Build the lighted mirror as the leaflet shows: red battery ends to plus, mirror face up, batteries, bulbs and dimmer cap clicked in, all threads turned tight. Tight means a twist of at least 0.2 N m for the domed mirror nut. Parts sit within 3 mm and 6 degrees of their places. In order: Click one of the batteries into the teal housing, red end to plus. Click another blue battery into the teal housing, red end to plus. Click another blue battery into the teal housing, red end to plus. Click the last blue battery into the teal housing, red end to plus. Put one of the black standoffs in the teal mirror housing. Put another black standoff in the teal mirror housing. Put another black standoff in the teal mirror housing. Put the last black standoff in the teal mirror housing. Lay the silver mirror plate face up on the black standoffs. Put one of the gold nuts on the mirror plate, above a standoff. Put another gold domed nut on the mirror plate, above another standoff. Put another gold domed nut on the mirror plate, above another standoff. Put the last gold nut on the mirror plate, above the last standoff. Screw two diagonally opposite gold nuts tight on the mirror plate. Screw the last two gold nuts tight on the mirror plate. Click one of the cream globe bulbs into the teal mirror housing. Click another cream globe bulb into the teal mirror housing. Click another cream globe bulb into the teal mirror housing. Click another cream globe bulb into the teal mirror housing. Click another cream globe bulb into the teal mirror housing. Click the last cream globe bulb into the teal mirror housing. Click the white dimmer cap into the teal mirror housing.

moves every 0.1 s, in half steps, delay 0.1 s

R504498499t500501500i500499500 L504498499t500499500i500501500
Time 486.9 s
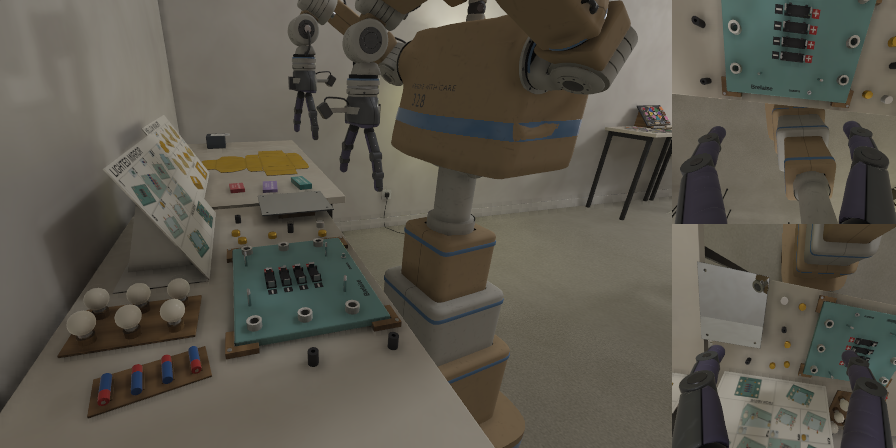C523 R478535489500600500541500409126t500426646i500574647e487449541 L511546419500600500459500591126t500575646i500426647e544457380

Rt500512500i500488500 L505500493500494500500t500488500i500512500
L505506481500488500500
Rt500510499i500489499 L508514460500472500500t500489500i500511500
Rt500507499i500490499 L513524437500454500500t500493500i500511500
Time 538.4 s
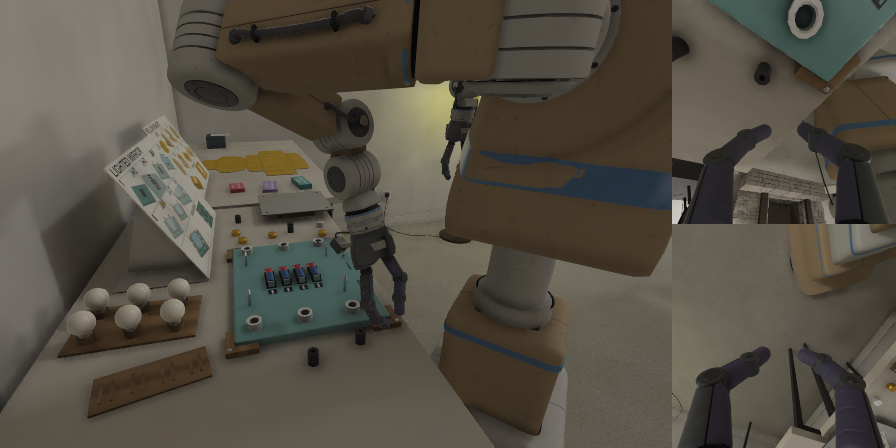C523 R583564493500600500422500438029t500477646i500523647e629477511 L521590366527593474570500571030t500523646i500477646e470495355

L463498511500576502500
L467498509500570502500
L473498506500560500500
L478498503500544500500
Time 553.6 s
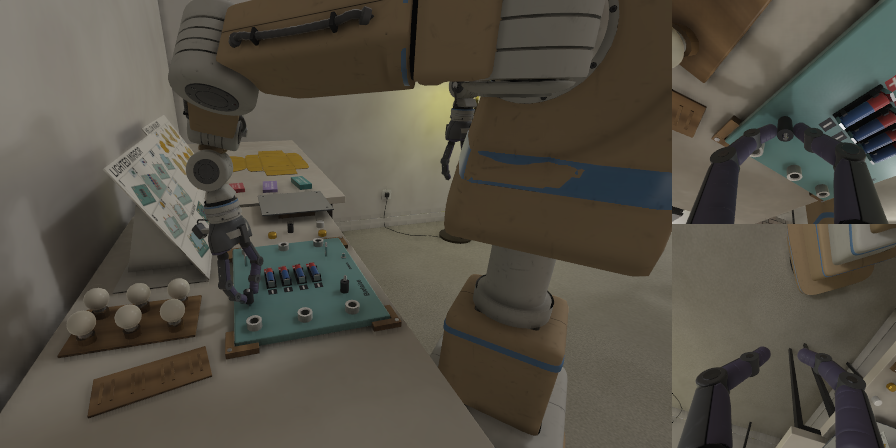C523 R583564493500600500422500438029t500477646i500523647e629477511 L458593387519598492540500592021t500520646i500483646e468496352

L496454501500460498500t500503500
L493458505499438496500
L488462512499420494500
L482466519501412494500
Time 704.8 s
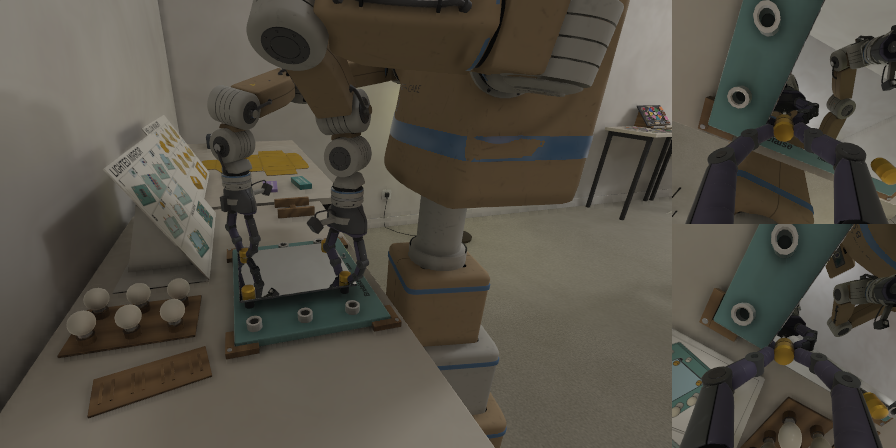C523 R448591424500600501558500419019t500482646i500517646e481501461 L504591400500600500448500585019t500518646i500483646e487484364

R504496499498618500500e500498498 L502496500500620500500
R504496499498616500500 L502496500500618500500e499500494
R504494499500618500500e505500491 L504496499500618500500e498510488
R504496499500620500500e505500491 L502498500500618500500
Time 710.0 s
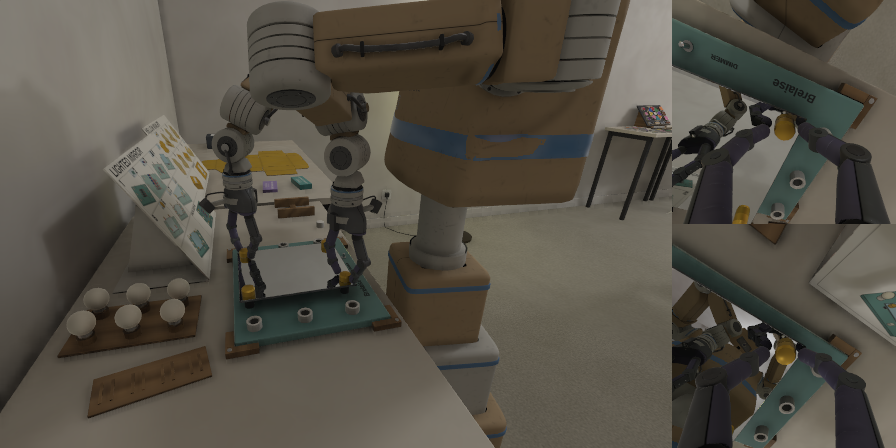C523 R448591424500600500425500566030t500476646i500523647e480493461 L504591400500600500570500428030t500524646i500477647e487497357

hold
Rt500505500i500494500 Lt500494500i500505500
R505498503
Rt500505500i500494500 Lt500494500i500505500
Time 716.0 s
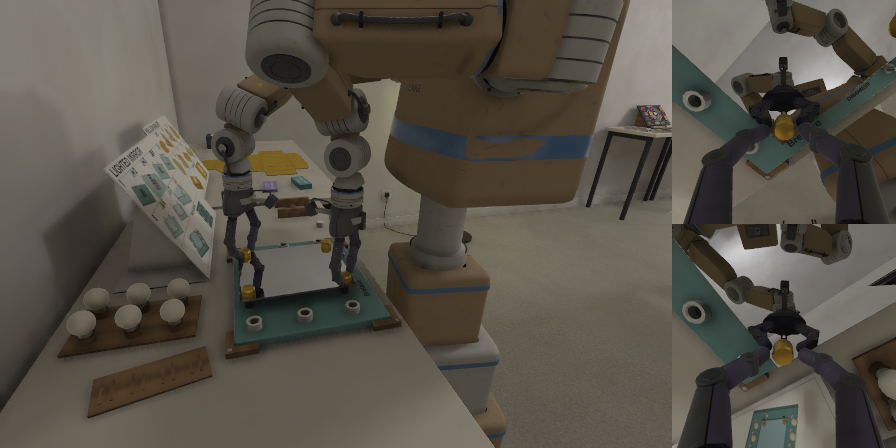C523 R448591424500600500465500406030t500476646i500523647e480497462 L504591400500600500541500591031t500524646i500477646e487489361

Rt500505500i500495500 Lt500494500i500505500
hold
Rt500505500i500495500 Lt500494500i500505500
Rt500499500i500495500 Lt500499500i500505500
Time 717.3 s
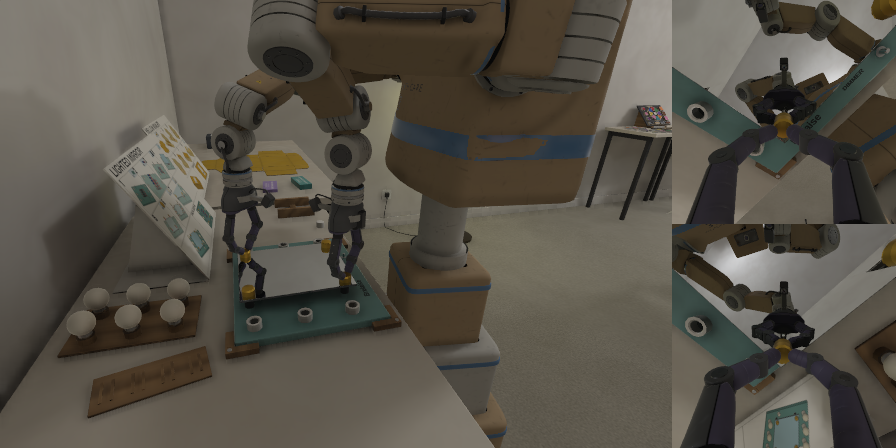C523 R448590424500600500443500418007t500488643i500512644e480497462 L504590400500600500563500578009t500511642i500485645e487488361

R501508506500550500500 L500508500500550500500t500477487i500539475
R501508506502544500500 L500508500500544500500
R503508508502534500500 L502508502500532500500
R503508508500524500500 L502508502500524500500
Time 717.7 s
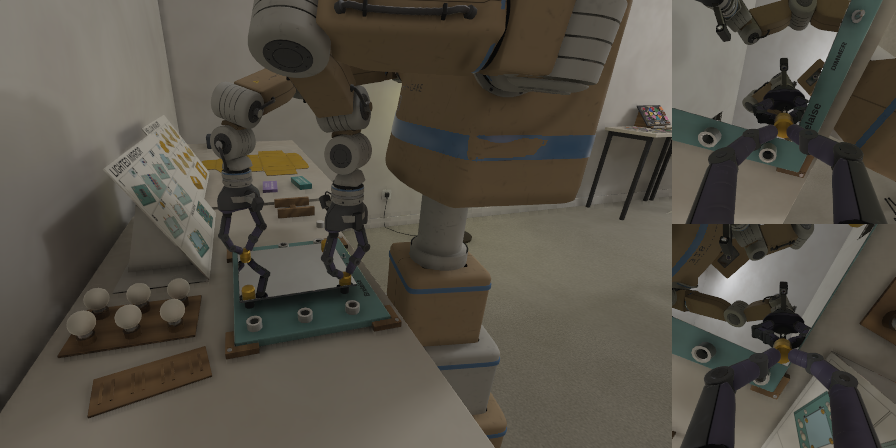C523 R448590423500600500421500439007t500488643i500512644e481499461 L504590400500600500583500556009t500511642i500485645e487486362

R503508508500514500500
hold
hold
L502506500
R503506506t500517492i500473485 Lt500487493i500528485
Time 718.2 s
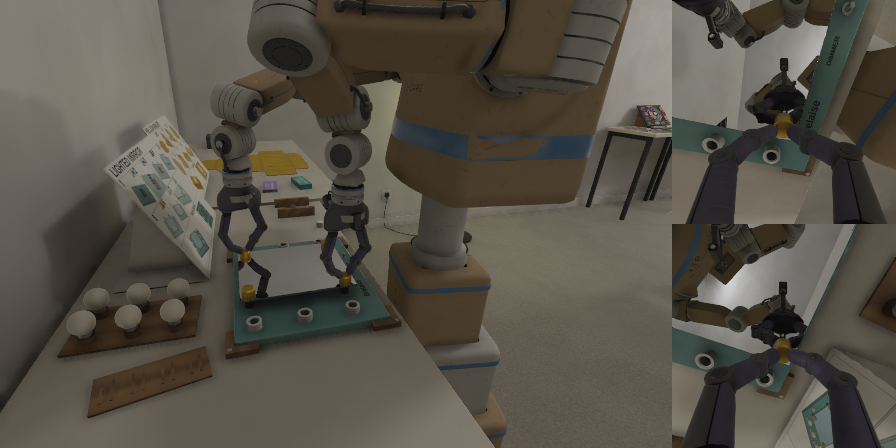C523 R448590424500600499418499443007t500488643i500511644e480499462 L504590400500600500586500552009t500511642i500485645e487486362

Rt500501500i500494498 L502504500t500507501i500502498
R503504506t500489503i500510503 L502502500t500522504i500483502
R503502508502502500500t500487503i500513503 L502502502t500524504i500478502
R505502507t500486504i500516504 L502498502500502500500t500524503i500476503
R507492503t500491502i500509502 L502488502t500508501i500490501
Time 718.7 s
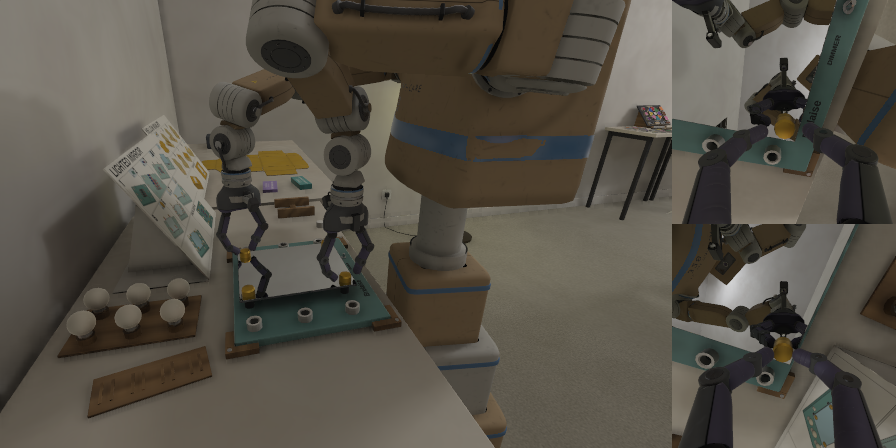C523 R448590424500600500417500444029t500476646i500522647e480500462 L504590400500600500586500551051t500535646i500467646e487486362

R507476503t500499500i500502500e497480505 L502480502500498500500t500501500i500498500
R507456507500496500500e490464514 L492472499498484498500t500497500i500502500
R508436515500490500500e486452530 L475468497496466499500t500497500
R517422536500484500500t500502500i500499500e476430558 L455474496495442497500
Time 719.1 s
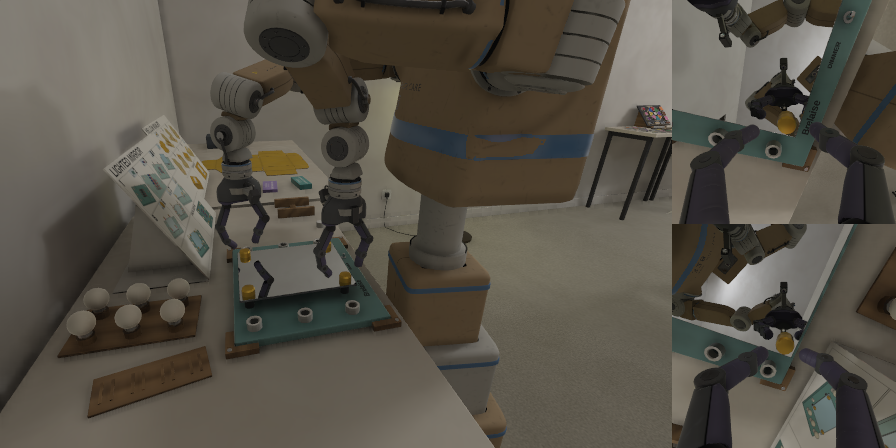C523 R449582425500600500419500441033t500475646i500524647e478493466 L502585400501600499580500560054t500535646i500465647e487482361

R529416562500478500500t500501500e476412586 L439482495495422493500
R541430587500476498500e481426606 L432488494495414491500
R549446600499476496500e488448615 L428490494495412491500
R552462608502476498500e498458615 L428494492497412492500
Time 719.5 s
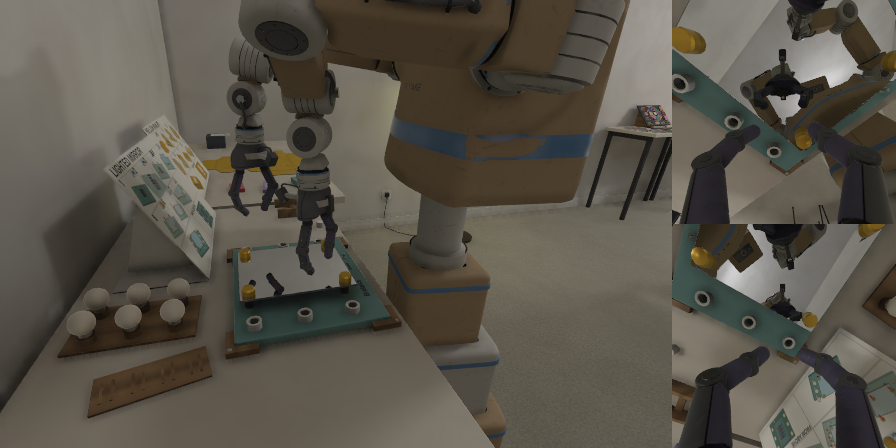C523 R456568441499600499430499429031t500476646i500524647e474477488 L487582398508600498531499595052t500534646i500466647e487483355

R552472612502476498500e509460608 L428496490499412492500
R552482612502476498500e517468607 L430498490501412492500
R552490610502476498500e523482604 L430498490501412492500
R552496612501476496500e531490603 L432498490503412492500
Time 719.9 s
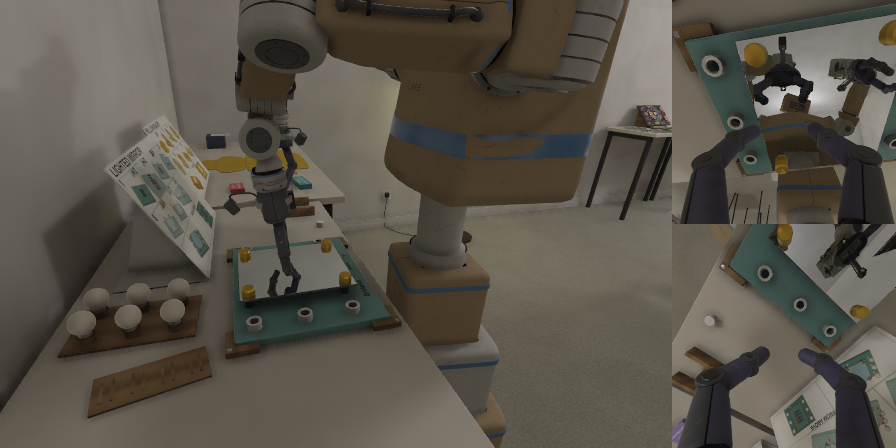C523 R466564465499600500443499418031t500476646i500524647e477470512 L472582396515599505467500594052t500534646i500466647e487487352

R553498614501476496500e539498605 L430496490505412493500
R552498610502476498500 L432498490507414495500
R552498610502474500500 L432498488507414495500
R552498610502474500500 L432498488508412497500
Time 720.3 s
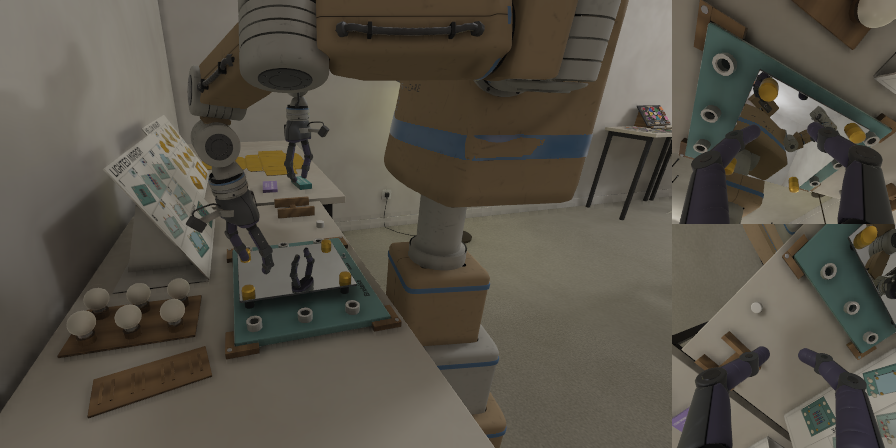C523 R476564488499600499459499409031t500476646i500524647e488470535 L457582395513597519417500555052t500534646i500466647e487492349

R552498612502476498500 L432498488510410499500
R549498600502478498500 L432498490510410501500
R540498583502482498500 L434498489510414501500
R529498561504486499500 L434498489510412503500
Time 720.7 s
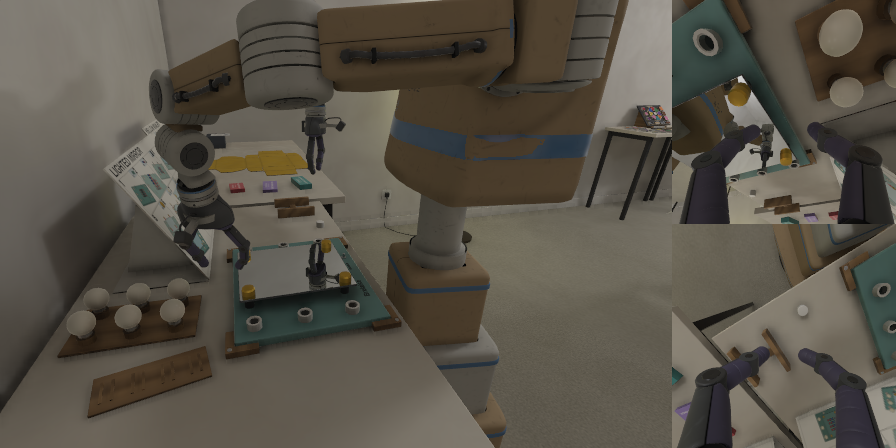C523 R486564509500600499474499403031t500476646i500524647e506477555 L441582393498596529400500493052t500534646i500466647e488498347

R519498536504492499500 L434498489511412505500
R510496517 L440498490509420505500
L449498493507432505500
L465498495505450505500
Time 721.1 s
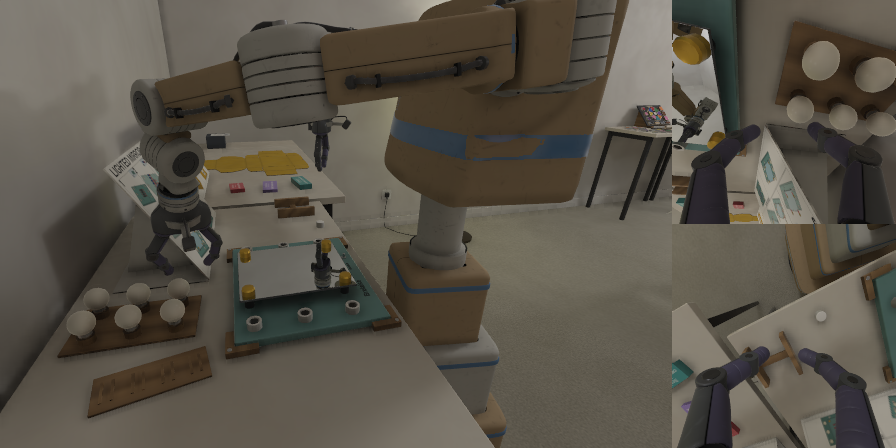C523 R488564515500600500478500403031t500476646i500524647e511479559 L427582391479594528420500440052t500534646i500466647e488502346

L480498499503468504500
L492496497
L500496498500496502500
hold
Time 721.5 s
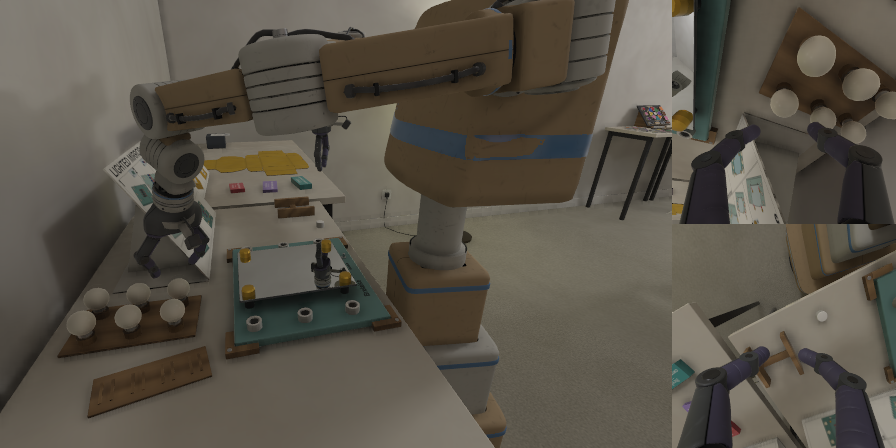C523 R488564515500600500478500403031t500476646i500524647e511479559 L424582391474593526430500429052t500534646i500466647e488503347

hold
hold
hold
R501498496 L506498497
hold
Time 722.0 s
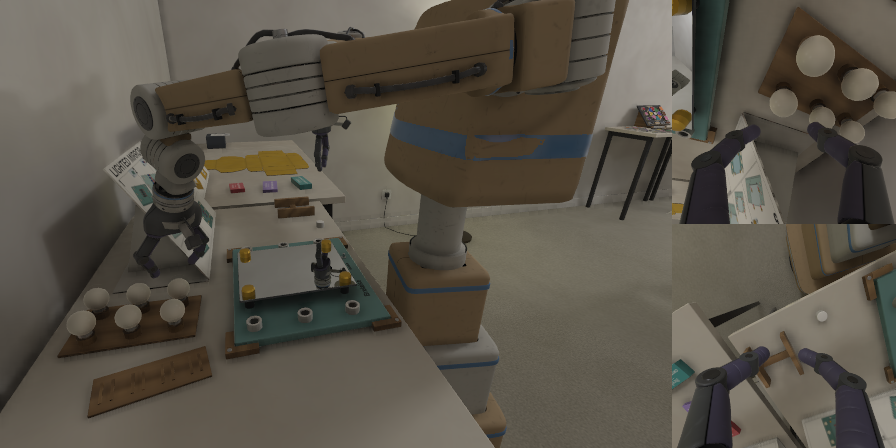C523 R488564514500600500478500403031t500476646i500524647e511479559 L424582391473593526430500429052t500534646i500466647e488503346

R503496495 L506498497
hold
hold
hold
L504508497
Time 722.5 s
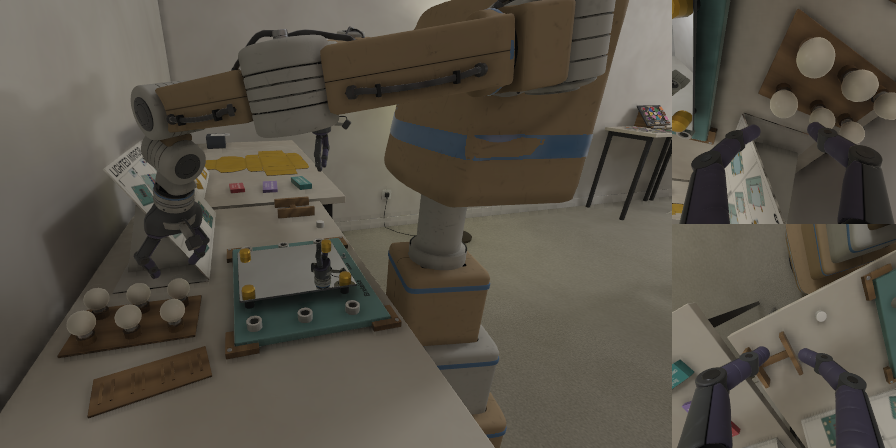C523 R488564514500600500478500403031t500476646i500524647e511479558 L424582391473593526430500429052t500534646i500466647e488503346

L502520498
L502536498
L502544498
L502538498
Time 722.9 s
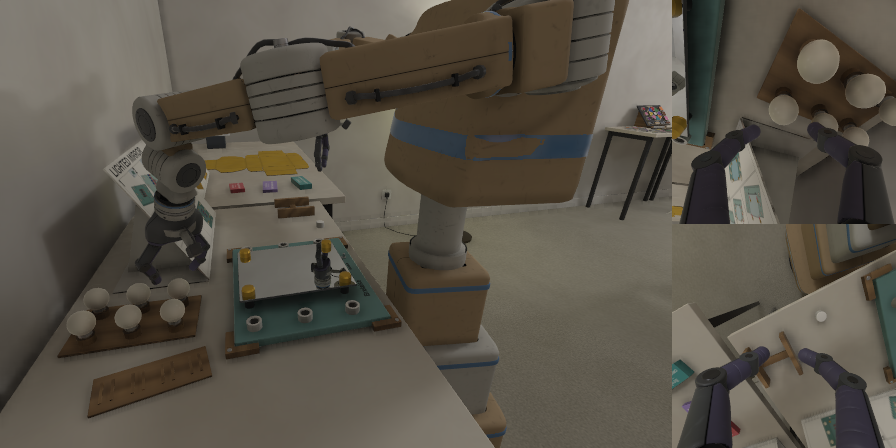C523 R488564514500600500477500403031t500476646i500524647e511479558 L424588391474593526430500429052t500534646i500466647e489507349

L504526497
L504512497
hold
hold
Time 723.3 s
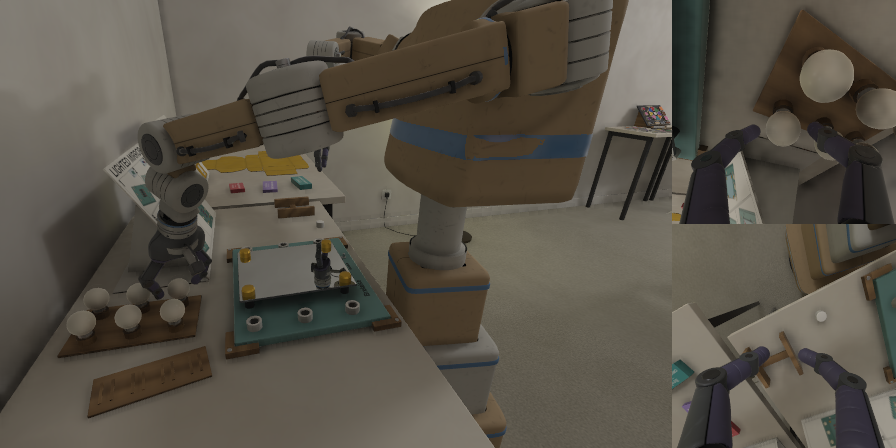C523 R488564514500600500477500403031t500476646i500524647e511479558 L424594391473593526430500429052t500534646i500466647e489509350

hold
L504496499t500494500i500505500
hold
Lt500494500i500505500
L504498499t500494500i500505500
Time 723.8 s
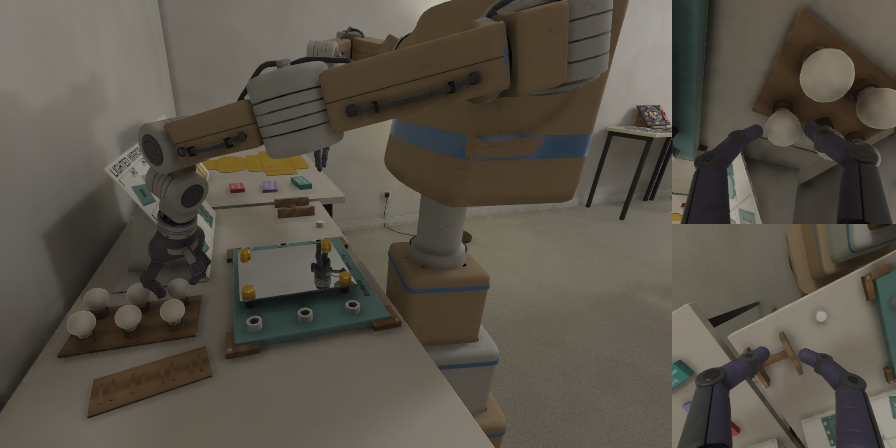C523 R488564514500600500478500403031t500476646i500524647e511479558 L424594391473593526430500429042t500529647i500470647e489509350

Lt500494500i500505500
Lt500494500i500505500
Lt500498500i500501500
Lt500490497i500514496
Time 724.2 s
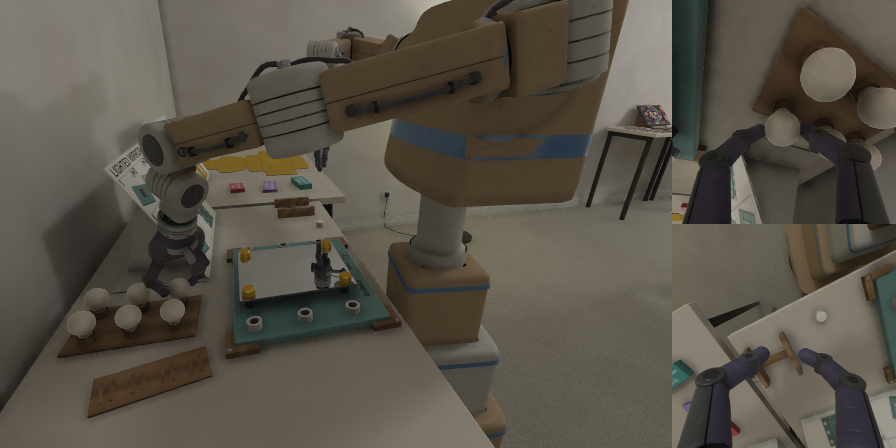C523 R488564514500600500478500403031t500476646i500524647e511479558 L424594391473593526430500429035t500524647i500473647e489509351

Lt500482493i500527490
Lt500475489i500536484
L504490497
L504478497t500476490i500535484
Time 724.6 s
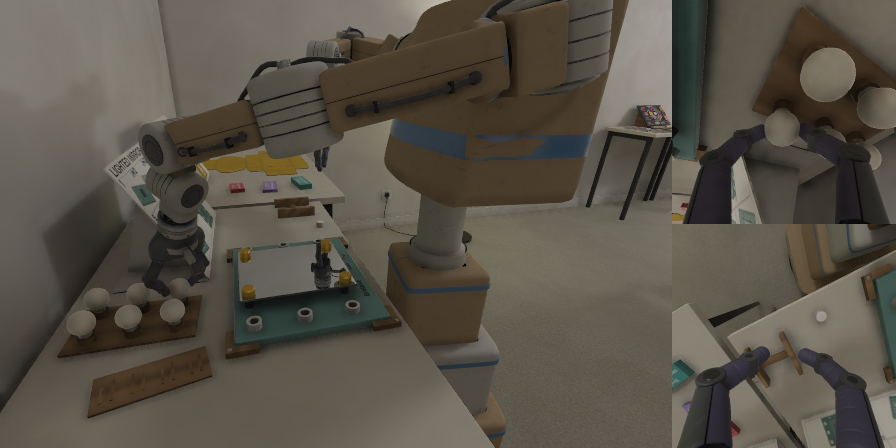C523 R488564514500600500478500403031t500476646i500524647e511479558 L424593391473593526430500429031t500522646i500475646e489509350

L508464497500504500500
L512450496500510500500
L529442494500522500500
L559436491500536500500
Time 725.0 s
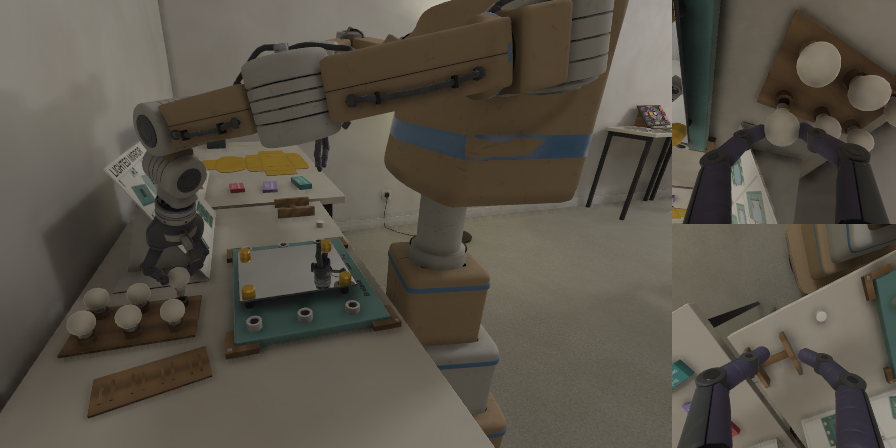C523 R488564514500600500478500403031t500476646i500524647e511479558 L426584391475593528424499434030t500522646i500475646e489504344

L587444489500546498500
L609458486500552498500e521476420
L617474487502554498500e524482428
L623484486502554498500
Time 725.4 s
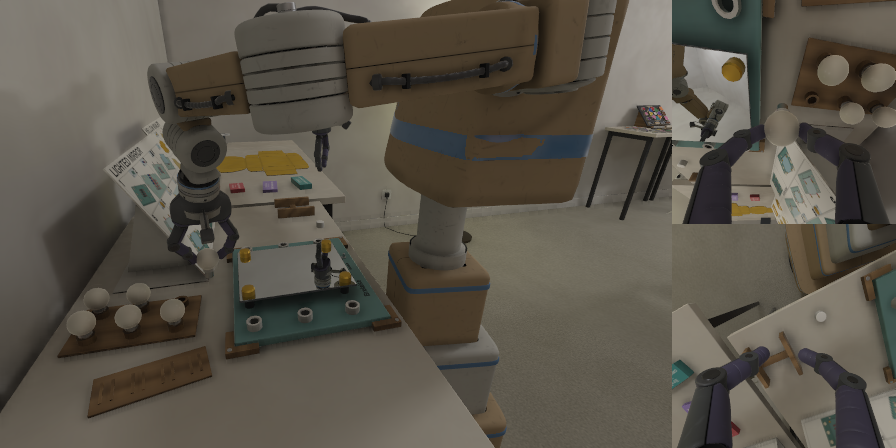C523 R488564514500600500478500403031t500476646i500524647e511479558 L447575389486593534407499464030t500522646i500475646e493499327

L622490489502554498500
L622496489499554496500
L623498486499556496500
L621498487502554498500
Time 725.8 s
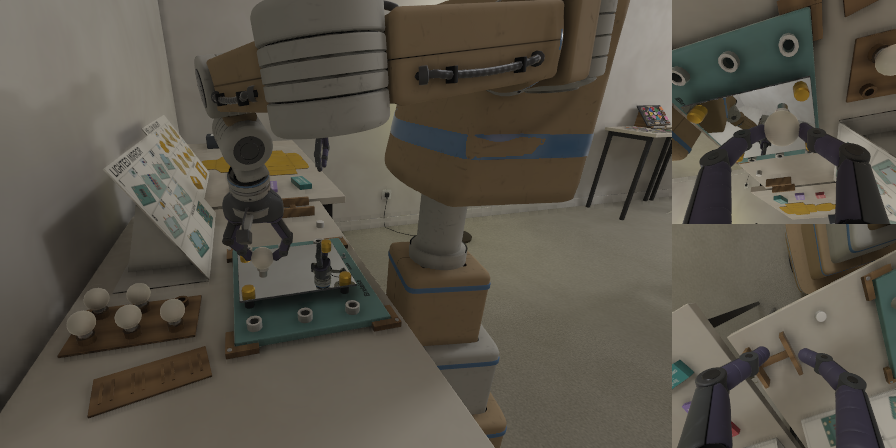C523 R488564514500600500477500403031t500476646i500524647e511479558 L472574387500593537400499502030t500522646i500475646e499499316

L624502488502556498500
L622508489500554498500
L612514490499552496500
L598522490499546496500
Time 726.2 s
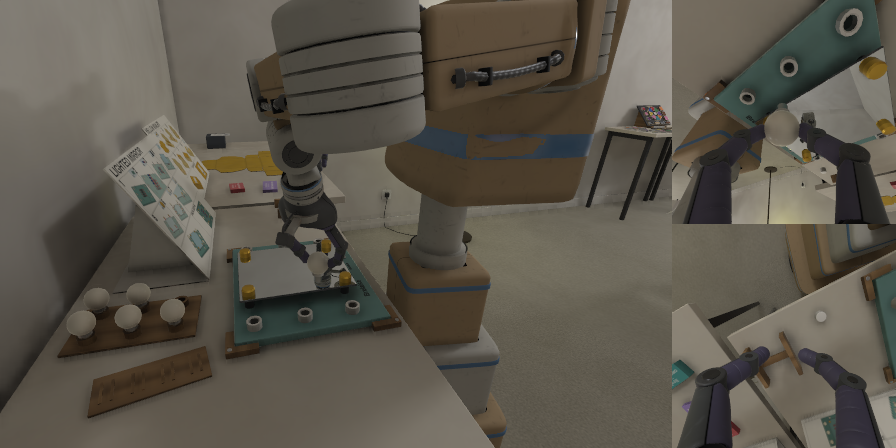C523 R488564514500600500477500403031t500476646i500524647e511479558 L497576384514593534408499540030t500522646i500475646e503501311

L572528494500536498500
L540528496500524498500
L520520497500514498500
L508508499
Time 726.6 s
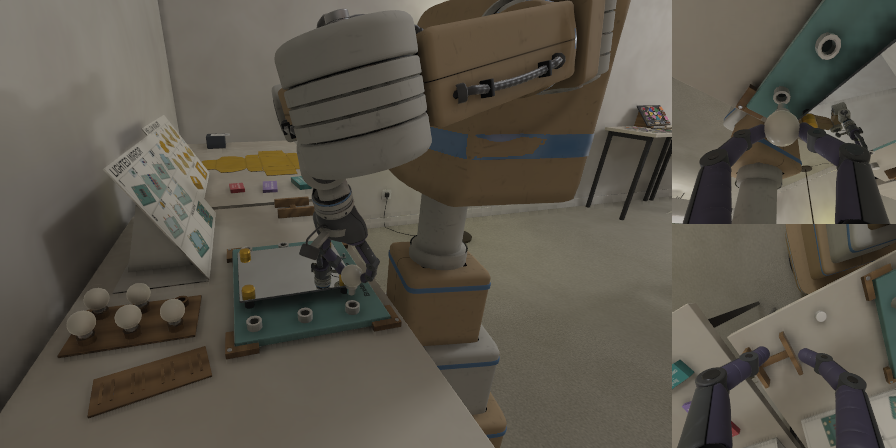C523 R488564514500600500477500403031t500476646i500524647e511479558 L507582383521593530418500557030t500522646i500475646e503505312

hold
hold
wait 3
L500498498e498492500
L498498498
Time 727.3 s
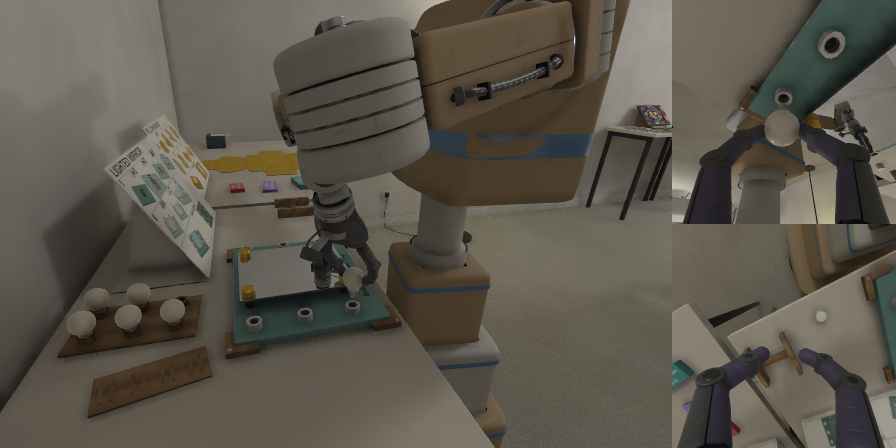C523 R488564514500600500478500403031t500476646i500524647e511479558 L507582383521593530418500557030t500522646i500475646e503504312

hold
L502498500
hold
L504500499
L504510501
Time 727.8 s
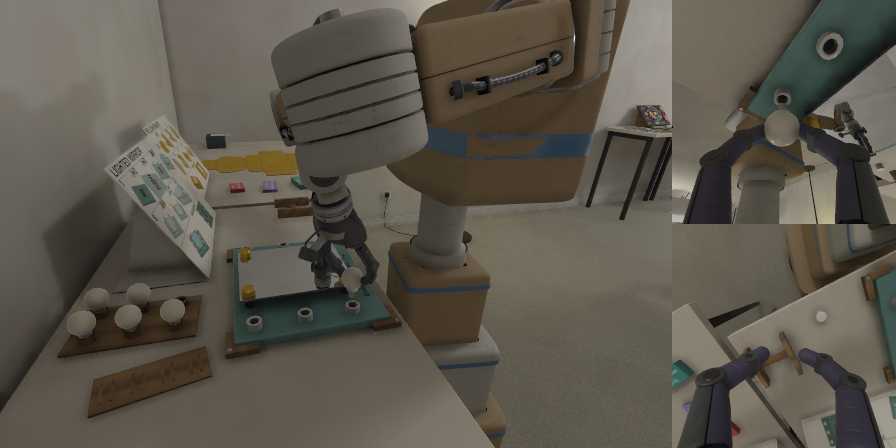C523 R488564514500600500478500403031t500476646i500524647e511479558 L506582383521593530418500557030t500522646i500475646e503504312

L505522503
L504524501
L504520499
L502518498
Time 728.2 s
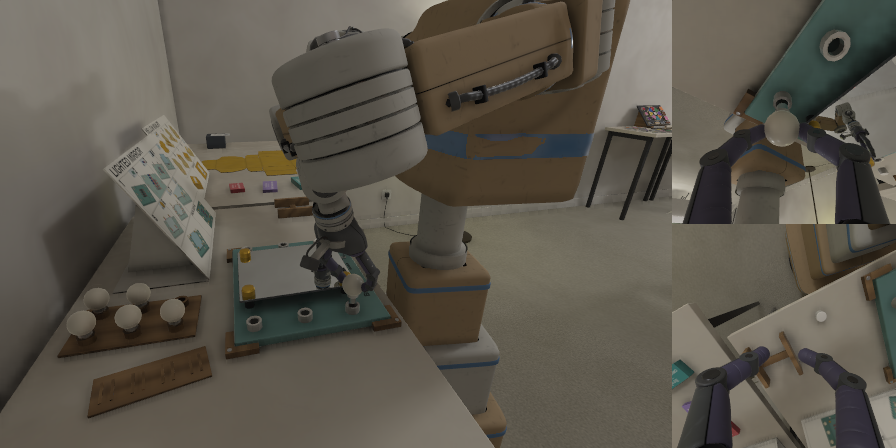C523 R488564514500600500478500403031t500476646i500524647e511479558 L507587384522593530418501557030t500522646i500475646e503507313

L502518498
L502518500
L502516500
L502514498
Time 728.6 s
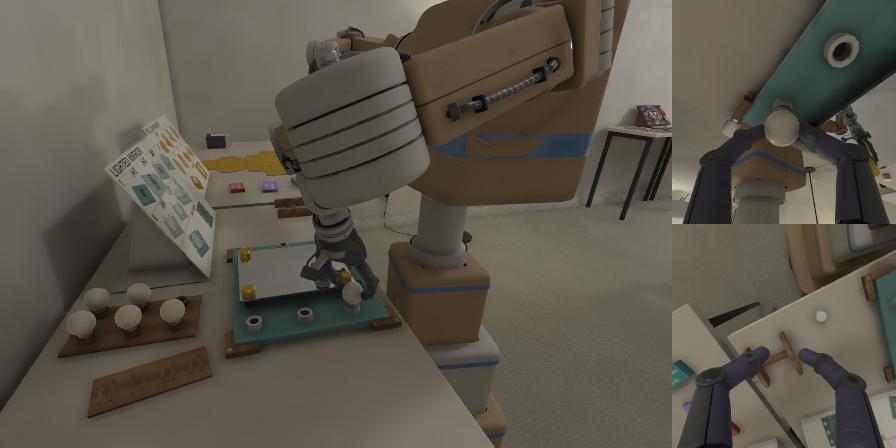C523 R488564514500600500478500403031t500476646i500524647e511479558 L507591384521593530418500557030t500522646i500475646e503510314

L501514496
L502520498
L502522498
L503520495
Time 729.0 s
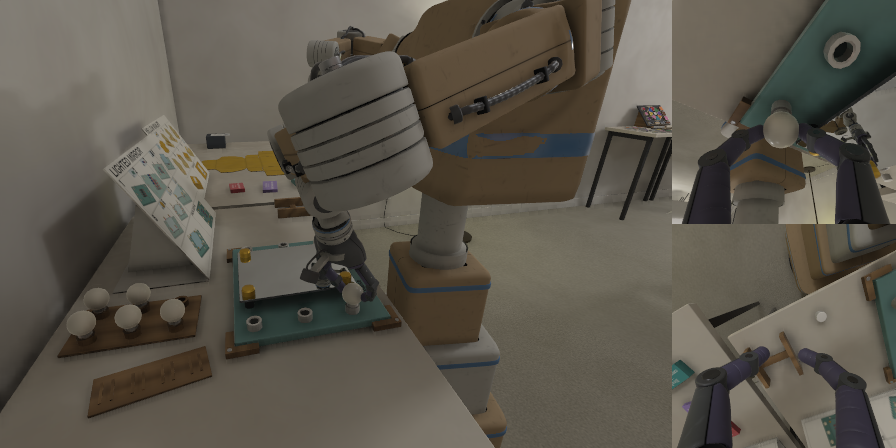C523 R488564514500600500477500403031t500476646i500524647e510478558 L507591384521593531418500557031t500521645i500473645e503510314

L503518495
L503510495
L503500495
L503492495
L503486495
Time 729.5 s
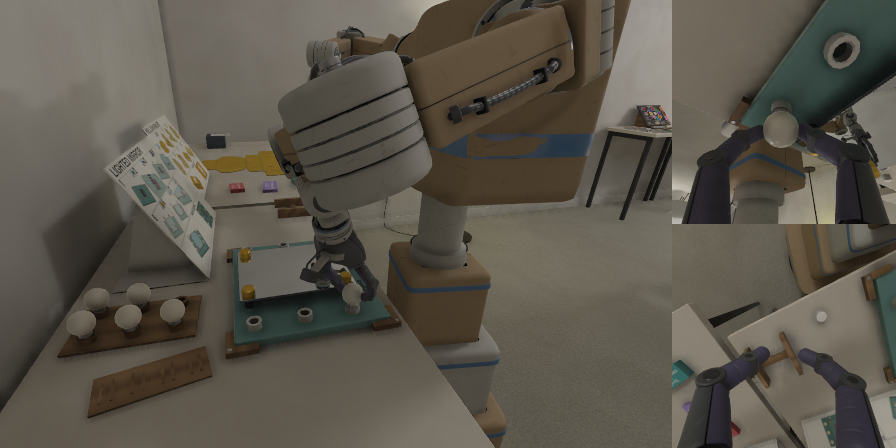C523 R488564514500600500478500403031t500476646i500524647e510479558 L507591384522593530418500557030t500521645i500474645e503510313

hold
L502488498t500476489i500533485
hold
L502492498
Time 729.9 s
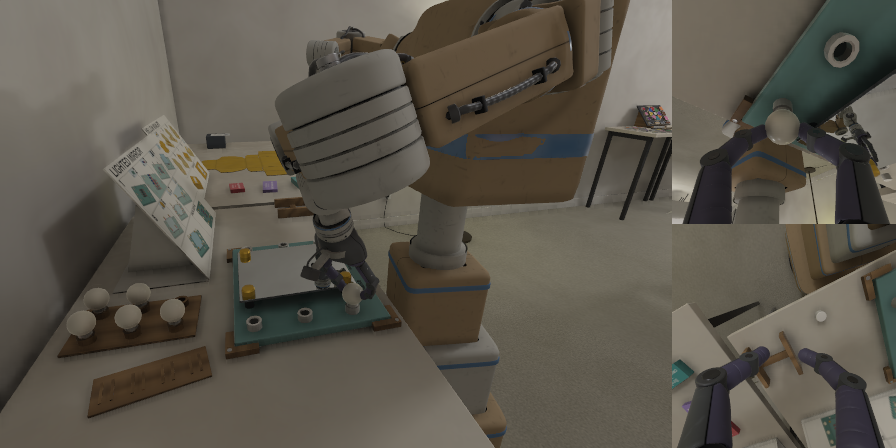C523 R488564514500600500478500403031t500476646i500524647e511479558 L507590384521593530418500557028t500521646i500477646e503509313

Lt500482493i500525491
Lt500494498i500509498
L502490498t500501500i500499500
L502482498t500504500i500497500
L500474498t500506500i500495500
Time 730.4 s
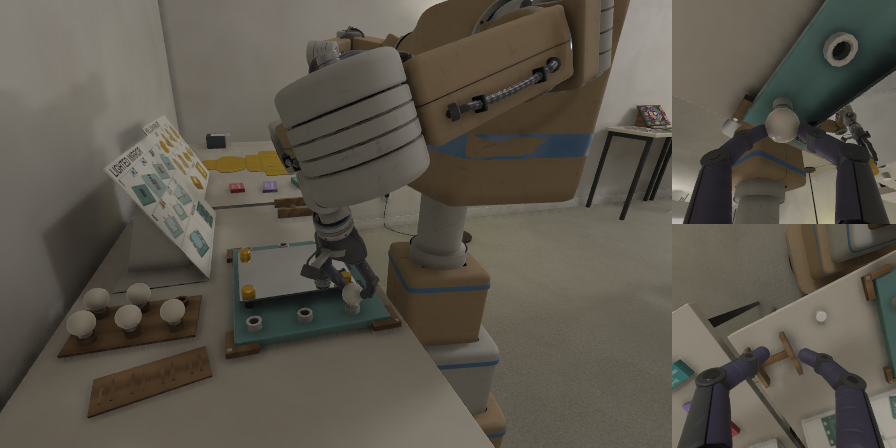C523 R488564514500600500478500403031t500476646i500524647e511479558 L507589384521593530418500557029t500521645i500476646e503508313

L492464497500504500500t500512500i500490500
L479460495496510503500i500492500
L445466494491526507500e463446538
L412478492486540512500e451428564
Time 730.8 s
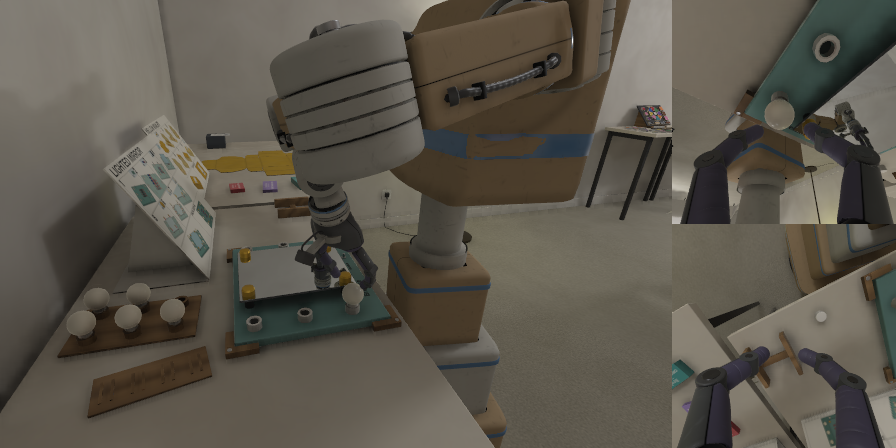C523 R488564514500600500477500403031t500476646i500524647e511479558 L503582383521594527421500561049t500533645i500467646e499501316

L391486489482548519500t500501501e449426580
L381490487483554523500e455436583
L381494485485554524500e469452579
L381496485488554526500
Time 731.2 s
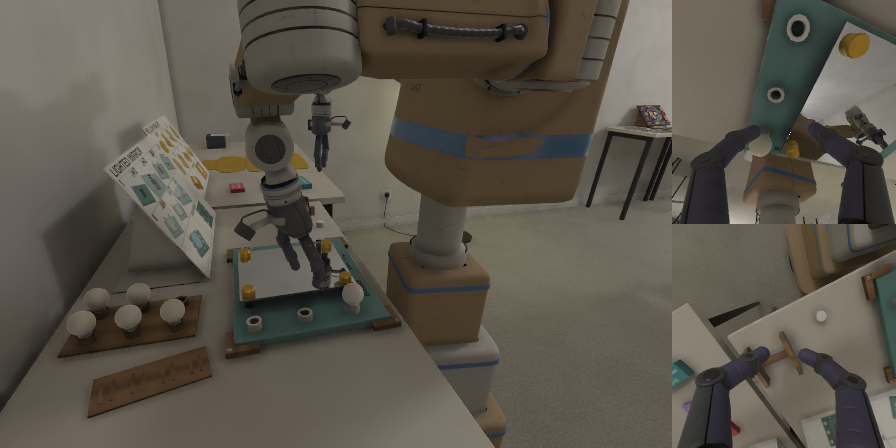C523 R488564514500600500478500403031t500476646i500524647e511479558 L479580381516598510448500586052t500534646i500466646e491488332

L383498485490554528500
L382500483492554527500
L382498483494554529500
L385500484498552529500
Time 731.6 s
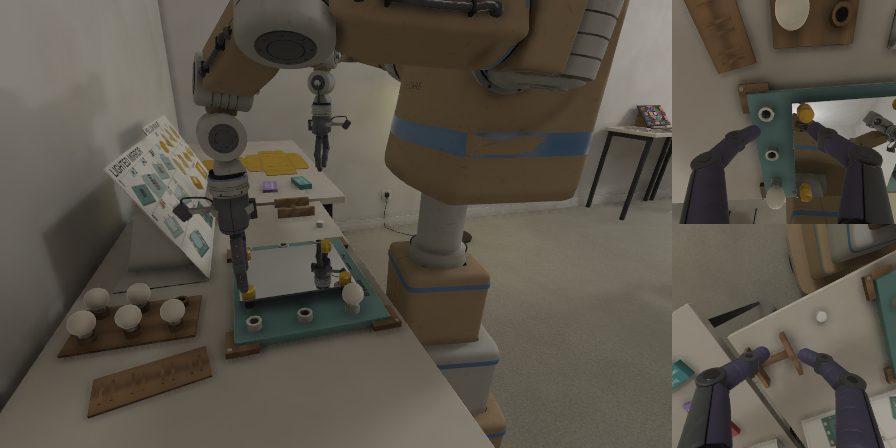C523 R488564514500600500478500403031t500476646i500524647e510478558 L453579378500600500485500599052t500534646i500466646e488484344

L393502483500550528500
L411506485501542524500
L440512488503530518500
L467516493502520512500
